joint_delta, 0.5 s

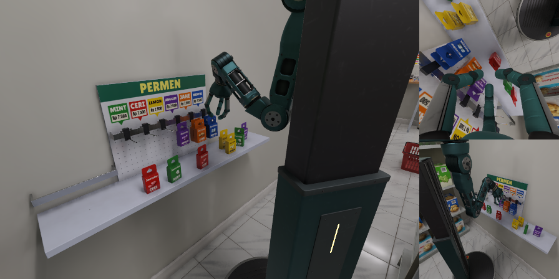R joints -46 1 135 -43 -103 -124, 367 172 267, 22 13 -97, -86 49 -13, 26, tips 0 -21 152, 19 11 152, -18 11 152. Torso joints 843. Base. Camera -480 385 508, 90 -19 -38, -22 -98 -3

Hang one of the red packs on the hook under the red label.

R510523382572569544500t500500500i500500500m500500500 B500500500
